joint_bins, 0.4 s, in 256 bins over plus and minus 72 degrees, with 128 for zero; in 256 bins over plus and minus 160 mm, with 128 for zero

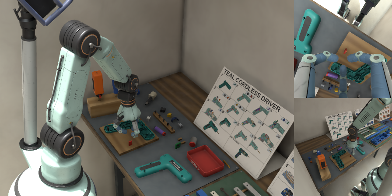R joints -16 3 137 -13 33 -63, 280 66 87, 0 -8 -100, 0 100 -8, 26, tips 0 -21 133, 18 10 132, -18 11 133. Torso joints 256. Base. Camera -339 -1124 1263, 41 69 -59, 86 -51 0

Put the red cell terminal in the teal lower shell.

134 126 129 142 125 110 47 128 128 128 128 128 128 128 128 128 128 128 128 128
